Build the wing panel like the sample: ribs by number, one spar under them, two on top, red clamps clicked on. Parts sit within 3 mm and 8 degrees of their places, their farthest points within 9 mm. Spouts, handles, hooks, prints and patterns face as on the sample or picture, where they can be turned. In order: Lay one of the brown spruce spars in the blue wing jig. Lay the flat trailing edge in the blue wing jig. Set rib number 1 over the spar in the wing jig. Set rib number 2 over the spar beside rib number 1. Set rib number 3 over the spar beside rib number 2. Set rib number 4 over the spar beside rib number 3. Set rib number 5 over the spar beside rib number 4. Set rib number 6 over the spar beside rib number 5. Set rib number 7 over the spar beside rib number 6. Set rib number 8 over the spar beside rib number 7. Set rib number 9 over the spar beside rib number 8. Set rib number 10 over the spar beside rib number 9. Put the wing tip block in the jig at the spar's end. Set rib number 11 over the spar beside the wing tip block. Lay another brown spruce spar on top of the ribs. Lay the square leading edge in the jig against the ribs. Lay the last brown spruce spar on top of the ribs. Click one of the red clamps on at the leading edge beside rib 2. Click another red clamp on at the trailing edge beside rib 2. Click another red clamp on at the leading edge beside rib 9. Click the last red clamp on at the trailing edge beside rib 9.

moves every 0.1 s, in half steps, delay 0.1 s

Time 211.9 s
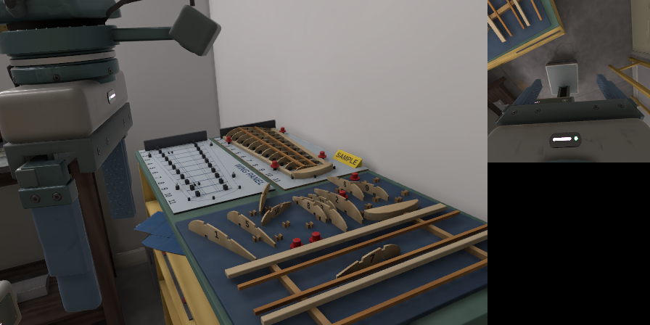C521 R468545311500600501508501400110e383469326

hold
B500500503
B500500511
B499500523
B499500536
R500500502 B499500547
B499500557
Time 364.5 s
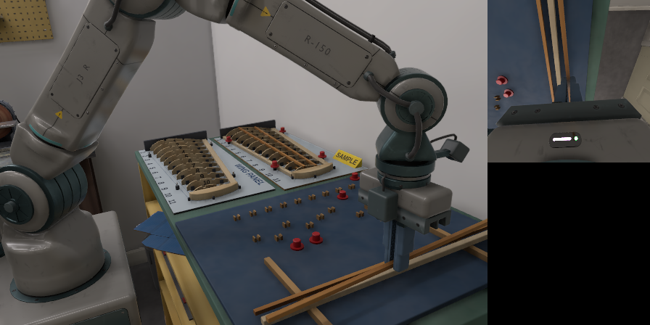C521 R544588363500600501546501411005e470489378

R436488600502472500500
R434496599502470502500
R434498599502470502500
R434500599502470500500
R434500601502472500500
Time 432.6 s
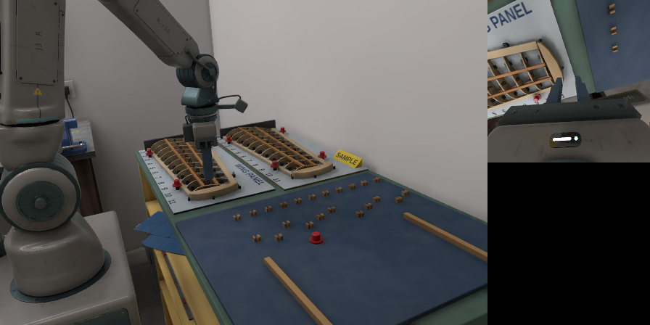C521 R474585447499600501516501401025e425469401

R581500421498498500500
R581500421
R583502421
R581500421500498498500
R581500421
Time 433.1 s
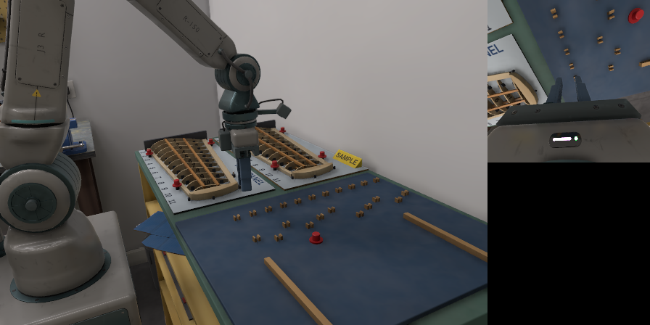C521 R495585427499600500517500401025e432470399

R581500421
R581502421
R581506421500498500500e556520476
R574510426
R566518435
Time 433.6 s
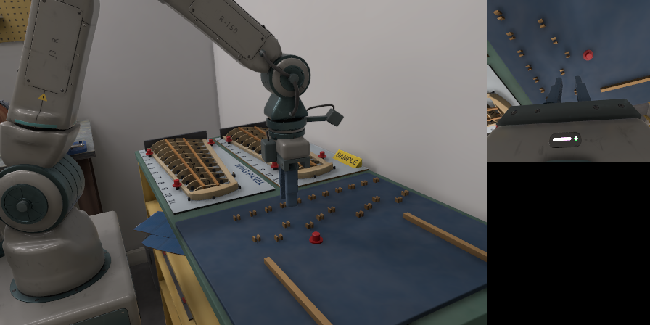C521 R515586408499600501518501402025e444473395

R550520453
R529520472
R512514488
R503508496
R502504500
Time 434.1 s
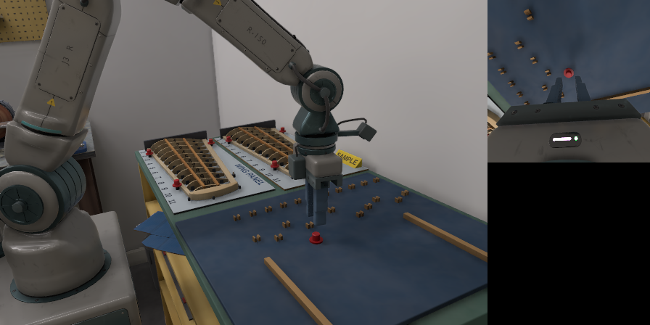C521 R524590399499600501518501402025e454478391

hold
hold
hold
R498500500
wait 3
R500524500500494500500
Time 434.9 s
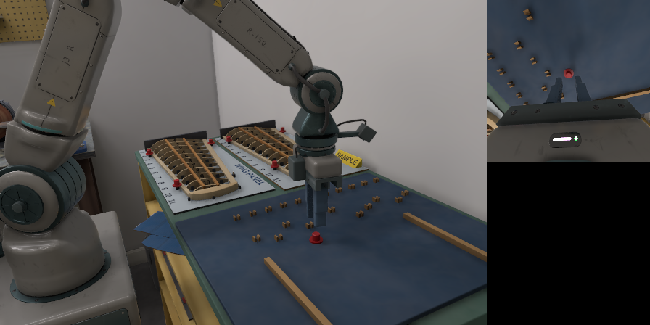C521 R524590399500600501518501402025e454478391

R500546500500492500500
R500548500500494500500
R500532500
R498518500
R500510500
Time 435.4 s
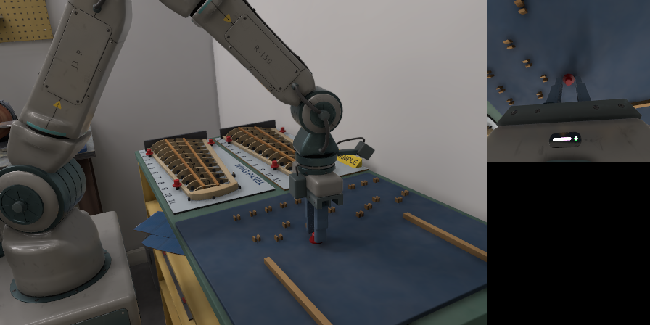C521 R524599399500600501522501402025e459480391

R502504500
hold
R500500500
hold
R500500500500500500475
R500500500
hold
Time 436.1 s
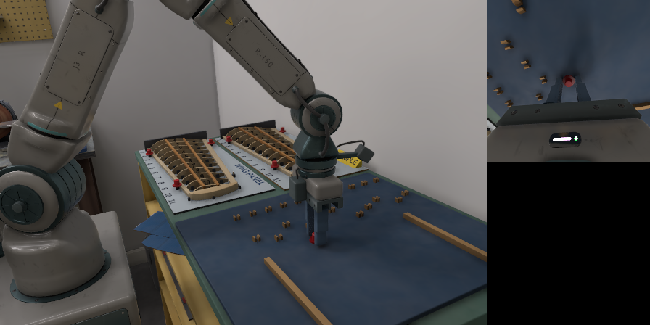C521 R524600399500600501522501402016e460481391

hold
R500498500
R500486500
R498472502
R492450515
R485436534
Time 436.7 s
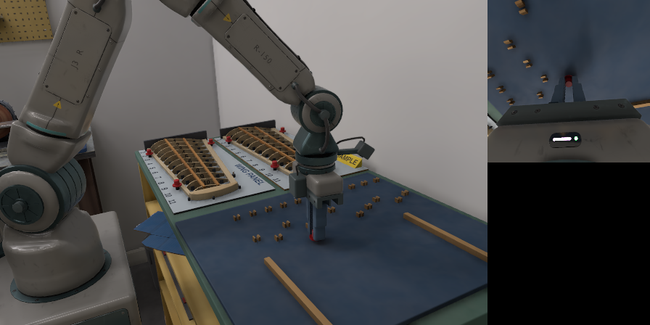C521 R524597399500600501522501402013e458480391

R472442565
R460462591
R454482606500502502500
R453492610
R451498608
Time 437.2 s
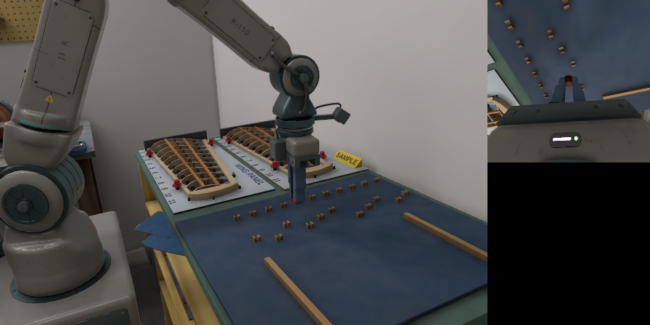C521 R516586416500600501522501402013e448475397

R451498608500500500500
R451500610
R453500610500502500500
R453500608
R453500608
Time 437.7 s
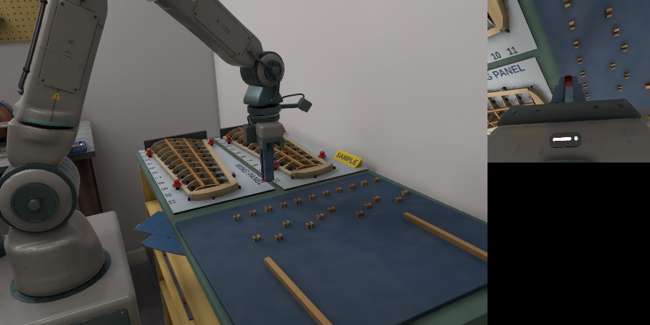C521 R504586444499600500521500402013e444475405

R451500608
R451502608502502500500
R453506608
R456514607
R460528593
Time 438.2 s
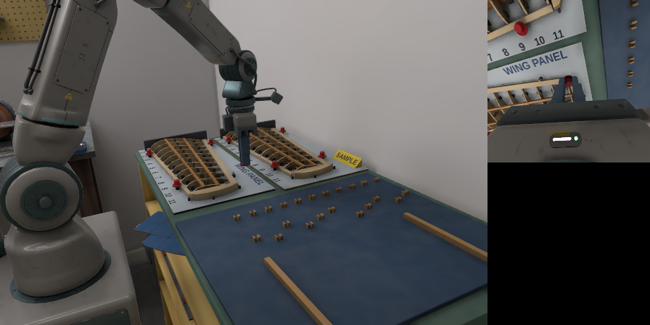C521 R492586471499600500519500402013e444477416

R466538576500500500500
R479536545
R491528519
R500518502
hold
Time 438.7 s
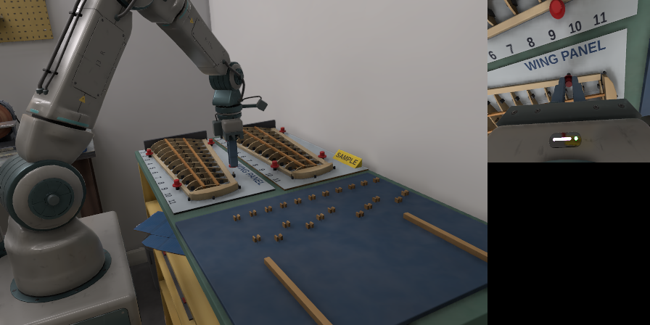C521 R484594487499600500519500402013e447482427

R502504500
hold
hold
hold
hold
R498506500
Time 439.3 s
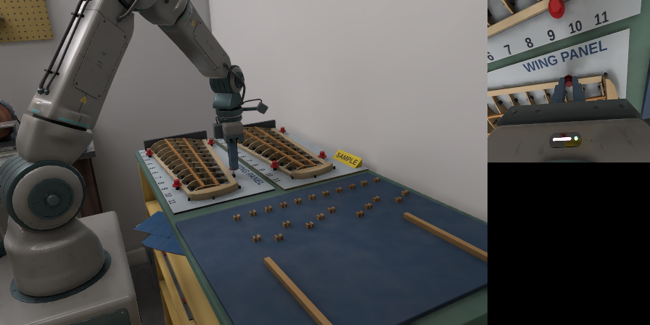C521 R485595487499600500519500402013e448483427

R498514500
R498518500
R500516500
R500518498
R500522500
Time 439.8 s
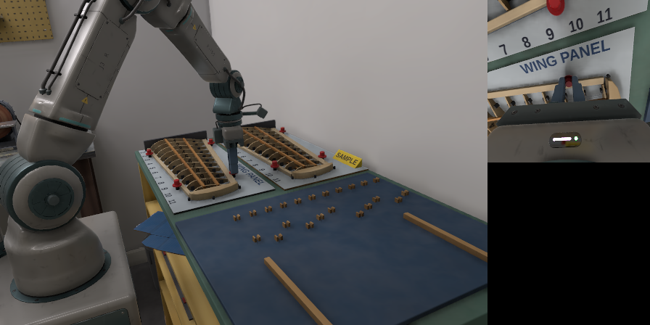C521 R484598487499600500519500402013e449484429

R500526500
R500534500
R500536500
hold
hold
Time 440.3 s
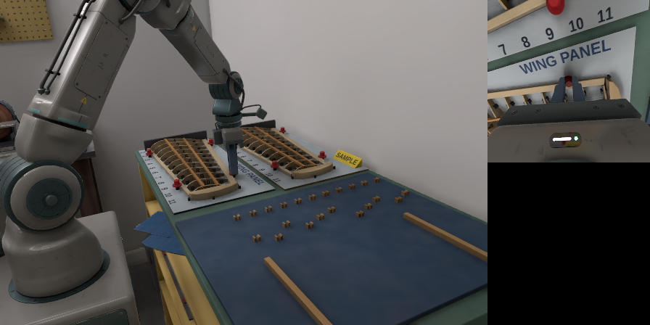C521 R484599487500600501519501402013e449484429

R500520500
R500508500
R500502500
R500498500
R500496500
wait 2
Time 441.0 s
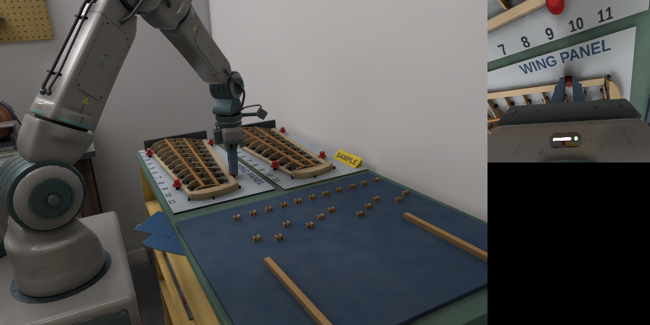C521 R484599487499600500519500402013e449484429

R500496500500500500522
hold
hold
hold
R500494498
R500484498
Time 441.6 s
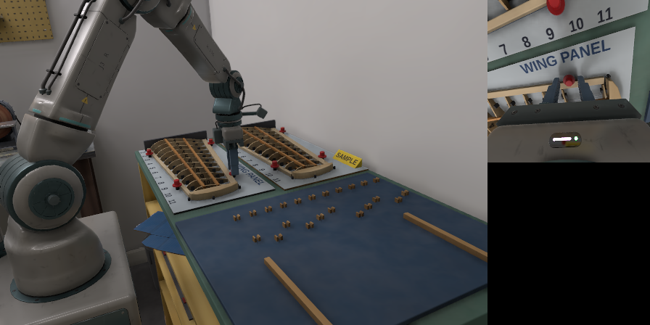C521 R484598487499600500519500402035e448484429

R500462500
R500438500
R495416495
R490404486
R478404470
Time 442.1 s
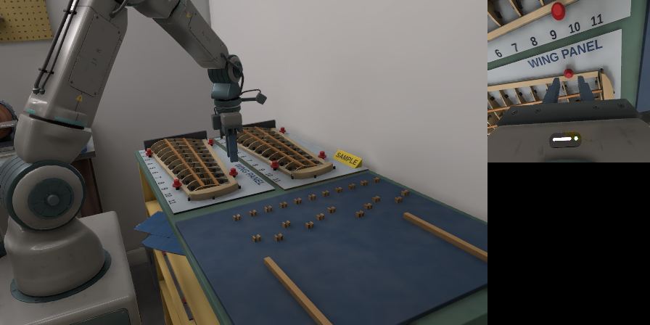C521 R484589487499600500519500402035e444480424

R463416452
R449440434
R439468422
R439490422
R444500429
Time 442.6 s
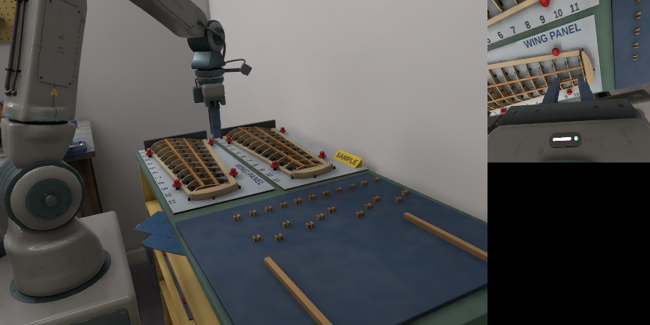C521 R474569474500600500519500402035e429471409

R460500445
R475500466
R486500484
R493502493
hold
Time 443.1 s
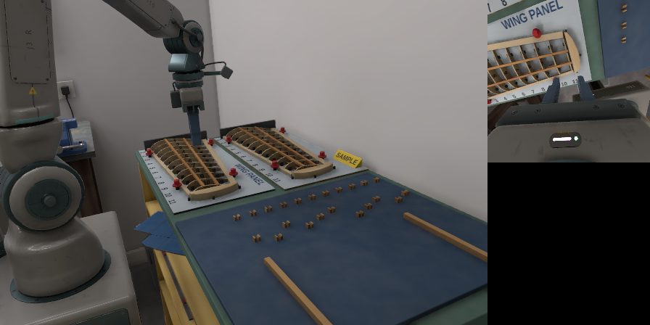C521 R465568462500600500519500402035e418468400

R500500498
hold
hold
hold
hold
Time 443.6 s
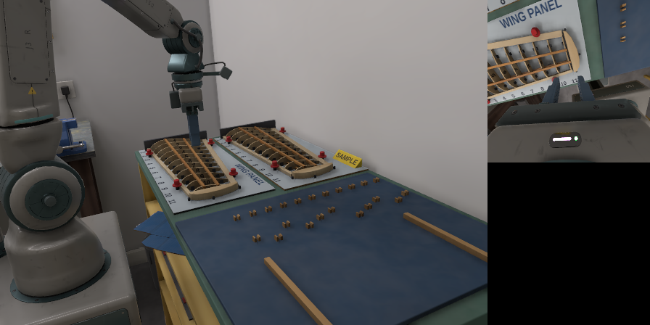C521 R465568461499600500519500402035e418468400

hold
hold
hold
